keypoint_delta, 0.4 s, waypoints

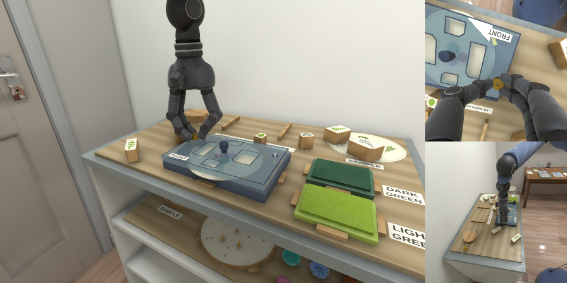R -52 207 498, 0 100 0, -94 0 35, 10, tips 0 -17 175, 15 16 177, -15 16 177. Camera 276, -2 43 90, 100 5 0

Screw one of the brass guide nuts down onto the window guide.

R499500500485500497514500504t500525487i500481492m500481492
